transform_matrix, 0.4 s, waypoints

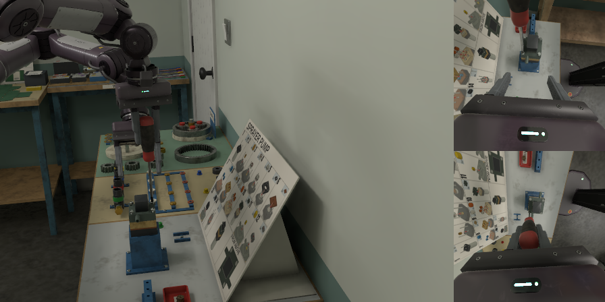R 483 88 295, 0 -1 -100, -97 -23 0, 29. L 455 167 188, 4 -57 -82, -100 -7 0, 78. Base. Camera 548 -1034 646, 9 94 -33, 99 -11 -3
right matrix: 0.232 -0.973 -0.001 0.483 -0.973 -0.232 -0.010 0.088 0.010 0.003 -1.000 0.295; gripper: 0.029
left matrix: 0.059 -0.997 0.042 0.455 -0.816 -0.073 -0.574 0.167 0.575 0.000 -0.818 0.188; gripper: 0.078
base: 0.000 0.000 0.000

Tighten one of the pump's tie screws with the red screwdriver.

right matrix: -0.053 -0.999 0.002 0.483 -0.999 0.053 -0.012 0.088 0.012 -0.003 -1.000 0.296; gripper: 0.000
left matrix: 0.060 -0.997 0.042 0.455 -0.816 -0.073 -0.574 0.167 0.575 0.000 -0.818 0.188
